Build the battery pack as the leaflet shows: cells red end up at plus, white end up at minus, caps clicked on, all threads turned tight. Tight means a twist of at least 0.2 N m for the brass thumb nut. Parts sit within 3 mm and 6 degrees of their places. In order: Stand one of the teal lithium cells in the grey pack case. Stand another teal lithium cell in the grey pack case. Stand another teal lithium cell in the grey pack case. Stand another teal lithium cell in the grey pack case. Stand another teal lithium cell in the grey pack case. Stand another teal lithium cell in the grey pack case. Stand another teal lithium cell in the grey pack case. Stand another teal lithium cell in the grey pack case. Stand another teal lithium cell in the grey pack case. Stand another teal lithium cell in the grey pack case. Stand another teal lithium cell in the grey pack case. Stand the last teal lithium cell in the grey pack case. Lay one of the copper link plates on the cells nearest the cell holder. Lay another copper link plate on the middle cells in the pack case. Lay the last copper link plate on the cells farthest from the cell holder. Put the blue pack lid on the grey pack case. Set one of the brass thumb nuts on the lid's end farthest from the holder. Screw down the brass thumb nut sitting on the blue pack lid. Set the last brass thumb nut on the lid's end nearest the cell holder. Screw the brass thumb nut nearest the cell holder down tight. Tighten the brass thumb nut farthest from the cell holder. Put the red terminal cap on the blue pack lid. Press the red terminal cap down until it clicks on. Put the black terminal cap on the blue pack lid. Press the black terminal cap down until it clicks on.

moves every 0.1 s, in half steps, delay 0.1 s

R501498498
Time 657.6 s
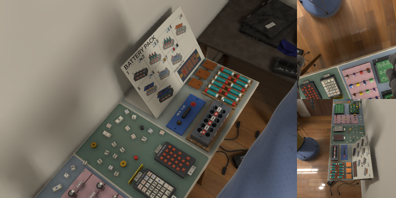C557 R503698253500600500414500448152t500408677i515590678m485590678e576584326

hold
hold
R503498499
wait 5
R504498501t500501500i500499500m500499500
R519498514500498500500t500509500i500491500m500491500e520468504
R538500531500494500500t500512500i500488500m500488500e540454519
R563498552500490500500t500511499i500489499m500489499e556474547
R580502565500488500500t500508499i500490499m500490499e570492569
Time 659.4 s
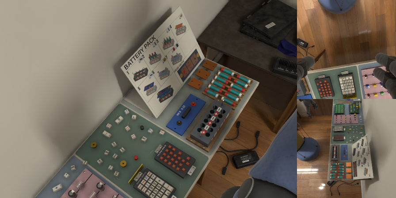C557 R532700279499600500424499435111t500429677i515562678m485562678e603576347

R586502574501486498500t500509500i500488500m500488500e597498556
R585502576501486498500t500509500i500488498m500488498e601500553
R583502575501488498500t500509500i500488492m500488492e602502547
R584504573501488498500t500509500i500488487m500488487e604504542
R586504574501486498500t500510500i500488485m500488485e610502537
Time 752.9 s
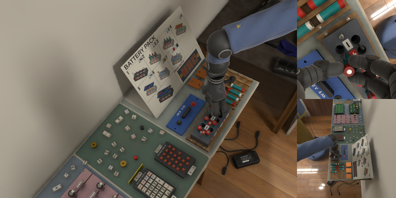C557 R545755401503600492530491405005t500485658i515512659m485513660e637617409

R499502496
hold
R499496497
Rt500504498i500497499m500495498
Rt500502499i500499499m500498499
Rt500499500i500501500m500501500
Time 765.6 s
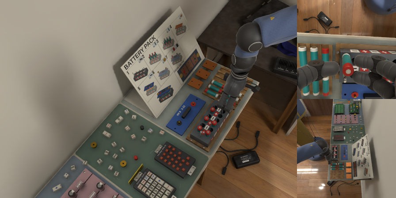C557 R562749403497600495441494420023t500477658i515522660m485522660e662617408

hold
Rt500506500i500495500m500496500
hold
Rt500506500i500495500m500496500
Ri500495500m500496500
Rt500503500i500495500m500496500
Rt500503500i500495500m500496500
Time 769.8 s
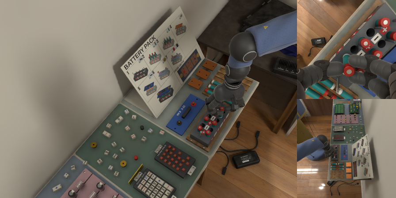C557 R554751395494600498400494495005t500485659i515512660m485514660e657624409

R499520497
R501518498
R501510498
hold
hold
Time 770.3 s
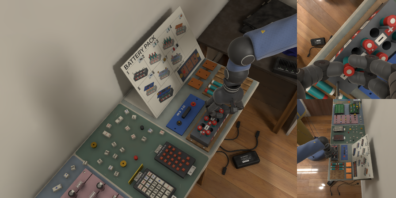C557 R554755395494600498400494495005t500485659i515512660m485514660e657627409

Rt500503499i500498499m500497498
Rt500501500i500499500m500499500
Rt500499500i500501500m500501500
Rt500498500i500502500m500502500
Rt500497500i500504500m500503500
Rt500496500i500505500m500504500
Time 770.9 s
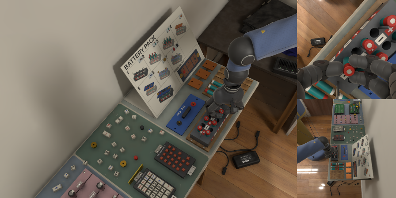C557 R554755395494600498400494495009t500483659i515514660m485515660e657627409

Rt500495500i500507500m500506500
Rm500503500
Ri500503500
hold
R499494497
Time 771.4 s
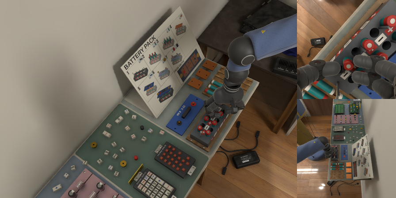C557 R554755395494600498400494495020t500478659i515521661m485520660e657627409

R499474497
R499452502500498500500e509468497
R500446519502488501500
R500454540501478503500
R501470561499468504500
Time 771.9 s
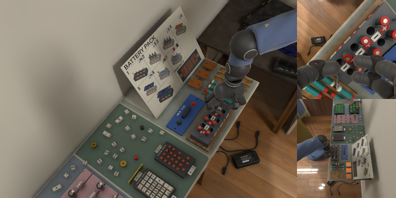C557 R554746398494600498401493489020t500478659i515521661m485520660e659620408

R503484576499460504500
R505494583498456506500e513490498
R506496586500454506500
R504500587500452506500
R504510585500454506500
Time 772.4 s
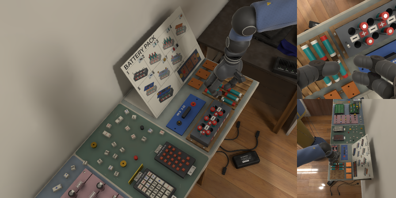C557 R555743420490599493414488451020t500478659i515521661m485520660e661617408

R505526582501458504500
R504542573499460504500e462516507
R502550559499466504500
R501548542501476503500
R501542523502486501500
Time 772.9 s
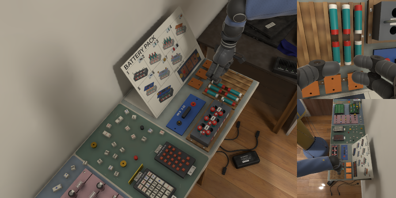C557 R556754441490598486437482424020t500478659i515521661m485520660e653622409

R501530511502494501500
R499516502
hold
R499496496502500501500
hold
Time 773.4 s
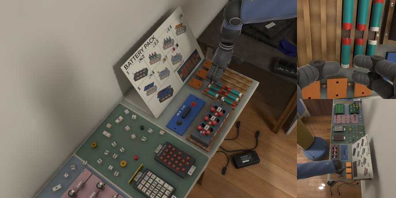C557 R556760443490598486441482421020t500478659i515521661m485520660e651624410

R499500497
R497518497
R497536495
R499540496500498500500
R499530496
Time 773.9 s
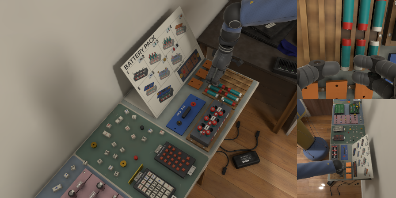C557 R556765443490598486441482421020t500478659i515521661m485520660e650629410

R499514497
hold
R499500496t500500499
Rm500501500
hold
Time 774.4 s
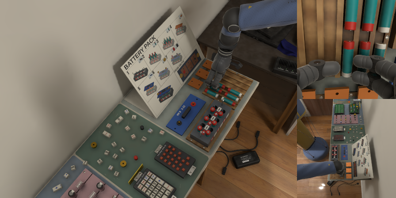C557 R555768443489598486442482420020t500478659i515520660m485520660e650630410

Rt500505500i500496500m500496500
hold
Ri500496500m500496500
Rt500504500i500496500m500496500
Rt500499500i500499500m500499500
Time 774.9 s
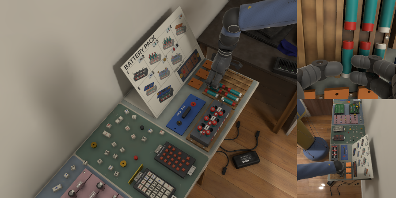C557 R555769443489598486442482420011t500482659i515516660m485516660e650630410

Rt500501499
Rt500503497i500498498m500497498
Rt500505497i500496498m500496498
hold
Rt500506497m500495498
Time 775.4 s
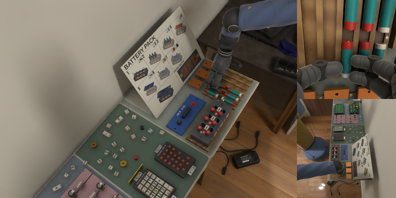C557 R555769443490598486442482420011t500482658i515516659m485516660e650630410

R499496497e493498502
R499494497
R499488497i500495498
R501466496502500501500
R502446494503500503500
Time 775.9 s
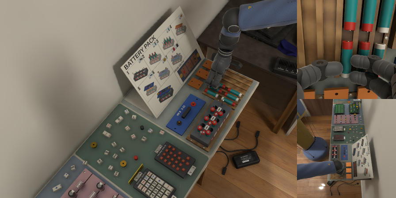C557 R555768443490598486442482420011t500482659i515516660m485516660e649629410

R507442483510498516500
R515450471517498526500e617488483
R522460465521498534500e634490474
R519470460521496538500e643508466
R520476458523494541500e648532457
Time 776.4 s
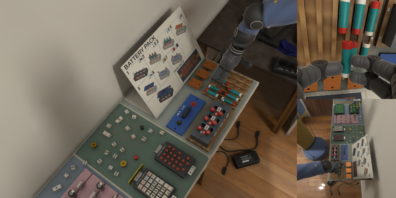C557 R559754437470595499447482417011t500482659i515516660m485516660e681623405

R520480456526494544500e649544447
R518480456527496546500e643558439
R516480450528496549500
R514484442531494554500
R513486441531494554500
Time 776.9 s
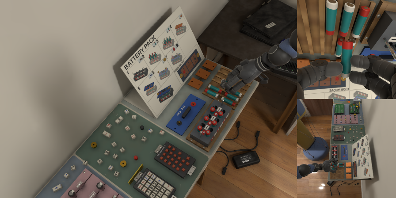C557 R562749427438576516457484411011t500482659i515516660m485516660e711634392

R509490446530494552500
R504494447528496549500e549576453
R501500446529496547500e525576468
R499502445529496547500e507582479
R497502449528496545500
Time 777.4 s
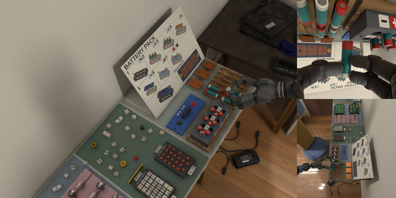C557 R563746411409531528468492405011t500482659i515516660m485516660e729658377

R498502455525496540500
R496506465517498531500
R495512477512498521500
R494508486
R496502492503500505500
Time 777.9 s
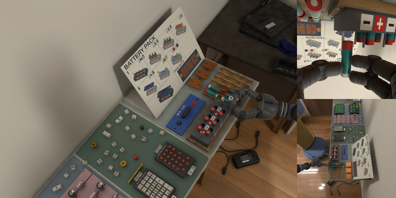C557 R562746403404501528472500404011t500482659i515516660m485516660e725672376

hold
hold
R499504497
R498510499
R499510497
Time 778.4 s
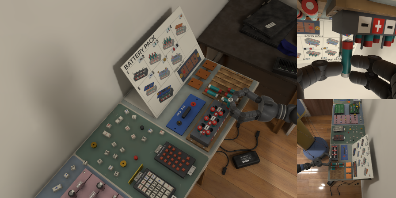C557 R562747403404500528472500404011t500482659i515516660m485516660e724674377

R499508497
hold
hold
hold
Rt500503499i500498499m500497499
Rt500499500i500499500m500499500
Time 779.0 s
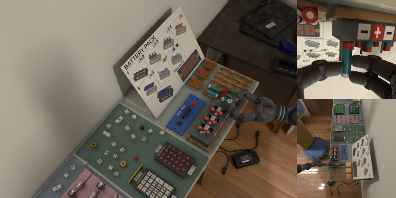C557 R561749403404500528472500404011t500482659i515516660m485516660e724675377

Rt500498500i500502500m500502500
Rt500497500i500503500m500503500
Rt500495500i500506500m500506500
Rm500505500
hold
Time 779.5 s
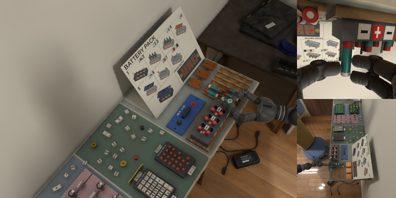C557 R561749403404500528472500404017t500479659i515518660m485518660e724675377

Rm500502500
Ri500501500
hold
R504496495499500496500
R511490493495502488500
R514486494486504477500e534444492
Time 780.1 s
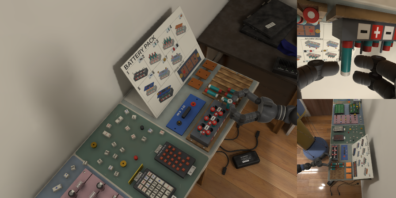C557 R563749402404504529471499404023t500476659i515522660m485522660e726672376

R511482493478506464500e540418494
R506480496475506454500e534418492
R501482496475506452500e530432491
R499482497475506454500e512442502
R498482499475506454500e491434522
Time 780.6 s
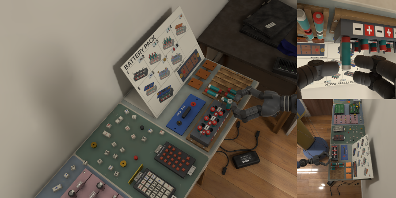C557 R565746401414541530464492407023t500476659i515522660m485522660e733657374

R494484500475506454500e461428544
R489484501475506454500
R488486505475506452500
R486490504474506450500
R486492506474508450500
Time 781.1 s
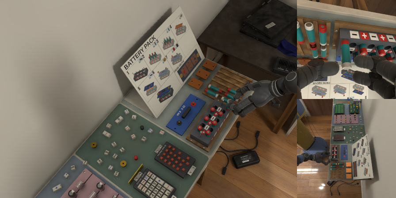C557 R564744402444581519454489412023t500476659i515522660m485522660e714636390

R484494505474508450500
R484498503474508450500
R484502503473508452500
R487508502477506455500
R487512500479506460500
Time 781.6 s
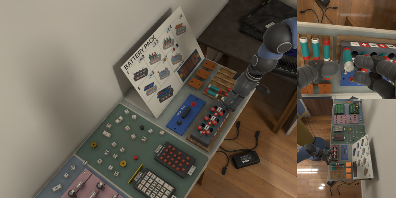C557 R563746404484599502444492418023t500476659i515522660m485522660e677621405

R490516499487504475500
R493516496494502487500
R498510493
R497500495499500497500
R497498497
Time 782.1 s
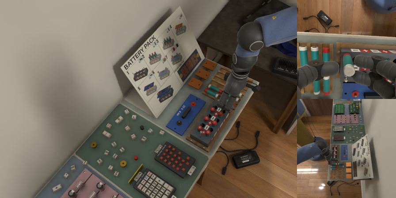C557 R562749404496600495441494420023t500476659i515522660m485522660e664621408

hold
hold
Rt500501500m500499500
Rt500506500i500495500m500495500
hold
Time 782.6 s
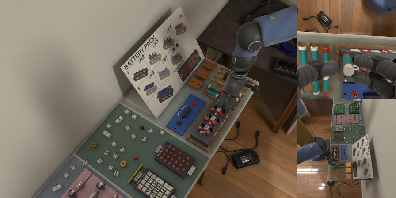C557 R562749404496600495441494419021t500478659i515521660m485521660e664621408

Rm500495500
Rt500503500i500495500m500495500
Rt500503500i500495500m500495500
Rt500503500m500495500
Rt500499500i500501500m500495500
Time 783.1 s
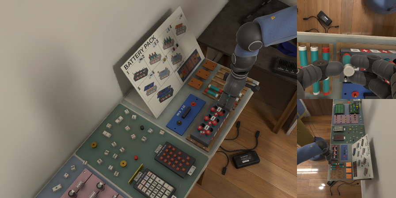C557 R562749404496600495441494419008t500484659i515514660m485514660e664621408

Rt500501498i500499499m500499499
Rt500503497i500497498m500498498
hold
hold
Rt500503499i500497499m500498499
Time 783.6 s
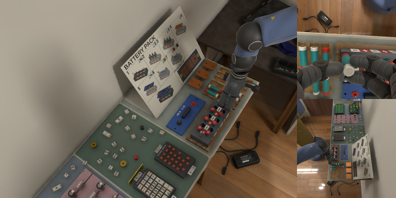C557 R562749404496600495441494419007t500484658i515514659m485512659e664621408

R499496497
R499494497t500504499m500497499
R499478497i500496499
R499454497
R492440493500502500500t500504498
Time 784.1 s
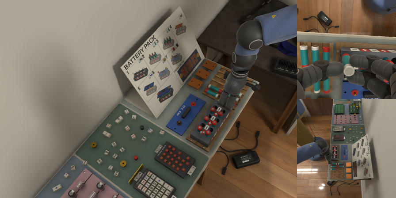C557 R562745404496600495441494419006t500484658i515514660m485512660e665618408

R481440486500508500500i500495498m500497499
R462456473500514500500t500505498m500496499e470480501
R441478460498522499500m500496498e448496506
R425494451497528501500e434512508
R417500444497530501500t500506497i500494497m500496498e430516509
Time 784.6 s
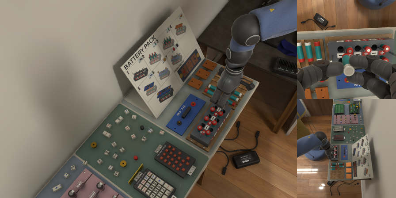C557 R552736397495600495431493428005t500485658i515513660m485511660e659614408

R423502446499528502500e431520507
R435504454499524502500e444520505
R456520467499518502500e459528504
R476544482499510502500e480536504
R490550493
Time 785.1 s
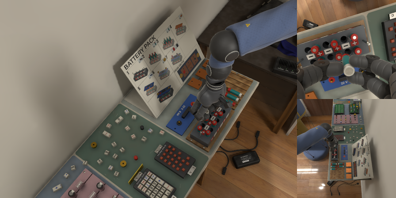C557 R535742386493600496416492446005t500485658i515513660m485511660e640620410

R497540497
R501522498
hold
R499498496
R499498497
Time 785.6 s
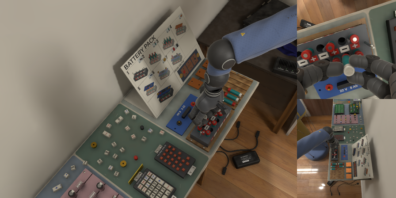C557 R535748386493600495416491446005t500485658i515513660m485511660e639624410

hold
hold
R497500497
R496504494
R496506494
R497504497
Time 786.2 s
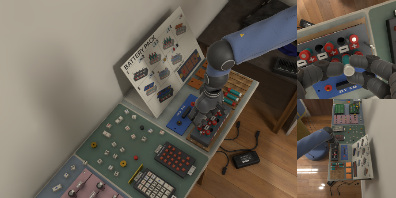C557 R534749385493600495416491446005t500485658i515513660m485511660e638625410

R499504497
R501506498
R501514498
R499520497
R499514497
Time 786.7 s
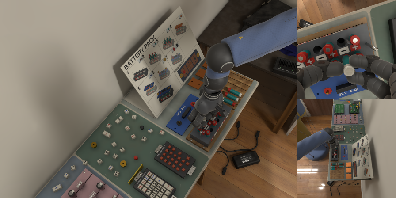C557 R534752385493600495416491446005t500485658i515513660m485511660e638627410

hold
hold
hold
Rt500503499i500497498m500498499
R499498497t500500501i500499500m500499500
Rt500498500i500501500m500502500
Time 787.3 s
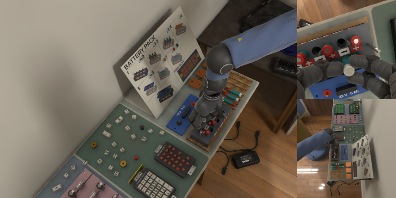C557 R534754385493600495416491446005t500485659i515513660m485511660e638629410

Rt500497499i500503500m500503500
Rt500496499i500504500m500504500
Rt500494500i500506500m500508500
Rt500496500
Rt500499500m500504500
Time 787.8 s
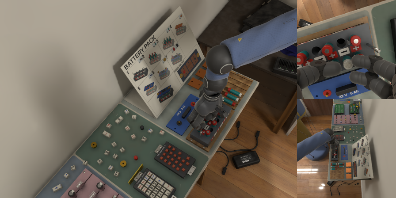C557 R534754385493600495416491446017t500479658i515519660m485518660e638629410

hold
hold
R499484497
R501462498
R510450507500498500500e521466498
R526454523500494500500
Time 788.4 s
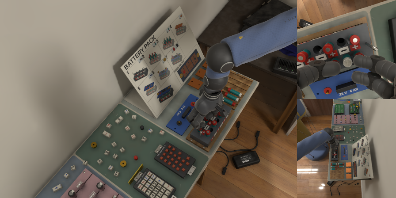C557 R535749386493600495417491446019t500479658i515520660m485520660e640624410

R545466542499488502500
R563482560497484503500
R574494570497482503500e590494493
R579498576497482503500e581494490
R579500574497482503500e580498488
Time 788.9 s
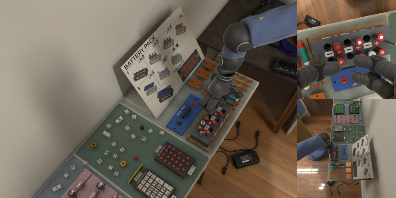C557 R550743401491599492425488435019t500479658i515520660m485520660e661620408

R579506574497482501500e573506488
R575518572499482502500e561508488
R570534569499482502500
R563546558497486501500
R549550545497490501500
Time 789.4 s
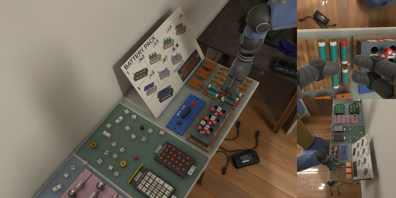C557 R571749421490599487437484424019t500479658i515520660m485520660e677623406

R533548529500492500500
R517538514502496501500
R505520504
R503506499
R501500498
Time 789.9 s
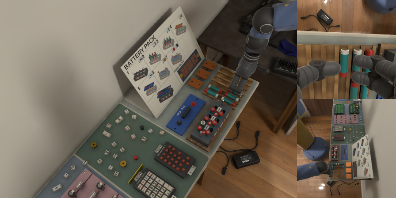C557 R577760427489598486441482421019t500479658i515520660m485520660e679628405

hold
hold
R497516497500498500500e491508503
R497536495500496500500e484516505
R499540496
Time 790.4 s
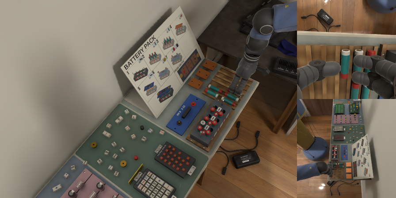C557 R577761427490598486441483421019t500479658i515520660m485520660e678628406

R499528497
R499514497
hold
hold
hold
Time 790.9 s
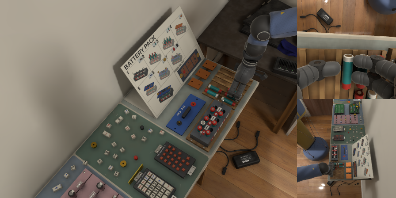C557 R577768427490598486442482420019t500479658i515520660m485520660e676632406

Rt500505500i500496500m500497500
Rt500506500m500496500
Ri500496500m500496500
Rt500504500i500496500m500496500
R499498496t500499499i500499500m500499500
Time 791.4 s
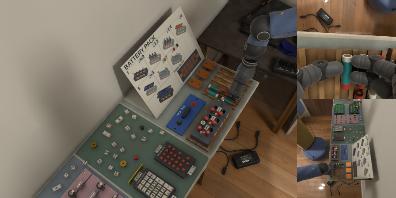C557 R577768427490598486442482420011t500483659i515517660m485517660e676632406

Rt500502498i500498499m500498499
Rt500504497i500496498m500497498
R499498497t500505497m500497498
Rt500506497i500496498m500496498
hold
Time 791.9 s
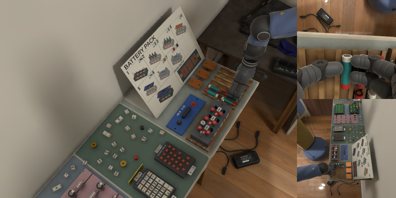C557 R577768427490598486442482420011t500483658i515516660m485516660e676632406

R499496497
R499494497
R499488497
R497464497
R497444495496504499500
R495442490482514498500
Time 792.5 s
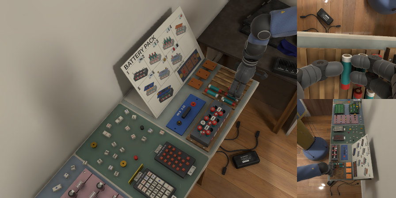C557 R577763427490598486442482420011t500483658i515516660m485516660e678629406

R490452486466524495500
R485464482454534494500e463516509
R481472479445540495500e459530510
R482476477441542494500e463542509
R485478476439544493500e464548507
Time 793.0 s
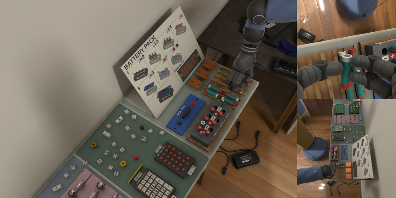C557 R574753423486589457424463446011t500483658i515516660m485516660e673631407

R486484472439544493500e470542507
R485478474440544496500e485546500
R486484472440544496500e499556496
R486490470439544495500e514568488
R487496469440544496500e542582482
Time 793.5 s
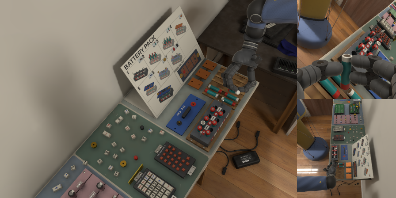C557 R569747415463553424411456513011t500483658i515516660m485516660e672647407

R487498469442544496500e570590470
R490496472451538497500e577588464
R491498474457532497500e574584459
R490498478463530499500e575580455
R492500479465528499500e571584447
